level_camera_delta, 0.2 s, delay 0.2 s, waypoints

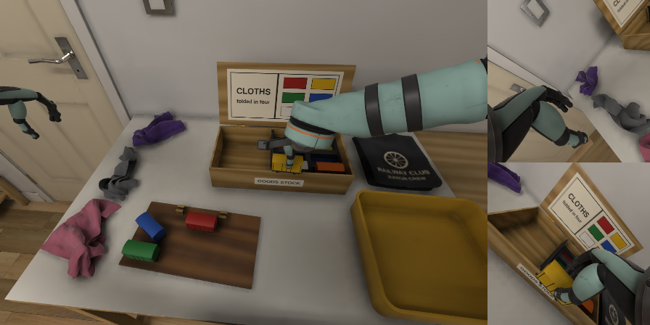R 105 403 388, 0 100 -2, 10 2 99, 28, tips 13 19 104, 18 60 105, 3 59 105. L -464 320 422, 0 100 0, -16 0 -99, 50, tips 13 -8 105, 18 -70 106, 4 -70 105. Base. Head 5 38. Camera 563, -1 73 68, 100 1 0

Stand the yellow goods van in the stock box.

R553500560501507500485t501511498i500494499m500496499 L499500499500501500500t500499500i500500500m500500500 B500501500 E501498
